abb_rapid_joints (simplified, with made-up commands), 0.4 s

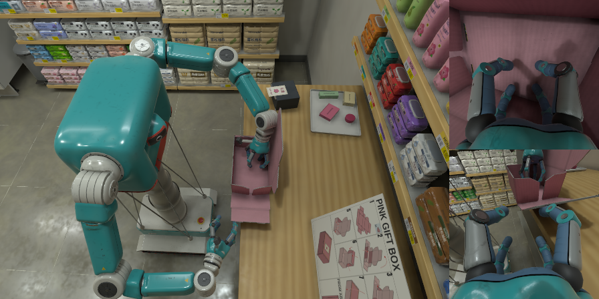R joints -4 39 -2 96 -62 71 -130, 371 -273 900, 25 95 -18, 62 -30 -73, 67, tips 0 -40 123, 40 0 123, 0 40 123, -41 0 123. L joints 80 22 -86 66 -73 63 -169, 480 6 884, -16 -31 -94, -77 64 -8, 50, tips 0 32 123, 32 0 123, 0 -32 123, -29 0 123. Torso joints 492. Base. Camera 430 -581 1891, -7 54 -84, 100 6 -5
T_ROB_R: MoveAbsJ [-3.5,39.4,-2.4,95.8,-61.7,70.6,-129.7], v10, fine, tool0;
T_ROB_R: g_MoveTo 67.3;
T_ROB_R: Set_thumb [0.0,-40.5,122.9];
T_ROB_R: Set_index [39.7,0.0,123.3];
T_ROB_R: Set_middle [0.0,40.2,123.1];
T_ROB_R: Set_ring [-40.5,0.0,123.3];
T_ROB_L: MoveAbsJ [79.6,22.3,-86.4,65.7,-72.8,63.4,-168.6], v10, fine, tool0;
T_ROB_L: g_MoveTo 50.3;
T_ROB_L: Set_thumb [0.0,32.1,123.2];
T_ROB_L: Set_index [31.6,0.0,123.0];
T_ROB_L: Set_middle [0.0,-31.6,122.9];
T_ROB_L: Set_ring [-28.9,0.0,122.6];
Set_torso [491.8];
Set_base [0.0,0.0,0.0];

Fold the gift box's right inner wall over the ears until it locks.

T_ROB_R: MoveAbsJ [11.3,40.0,-5.4,84.3,-62.7,80.2,-140.9], v150, fine, tool0;
T_ROB_R: g_MoveTo 67.4;
T_ROB_R: Set_thumb [0.0,-40.7,123.3];
T_ROB_R: Set_index [41.5,0.0,123.2];
T_ROB_R: Set_middle [0.0,40.5,123.4];
T_ROB_R: Set_ring [-40.9,0.0,123.4];
T_ROB_L: MoveAbsJ [78.4,21.6,-86.4,64.4,-72.4,63.2,-170.0], v20, fine, tool0;
T_ROB_L: g_MoveTo 50.5;
T_ROB_L: Set_thumb [0.0,32.4,123.1];
T_ROB_L: Set_index [31.9,0.0,123.1];
T_ROB_L: Set_middle [0.0,-32.0,123.0];
T_ROB_L: Set_ring [-52.5,0.0,126.6];
Set_base [-0.1,0.0,0.0];
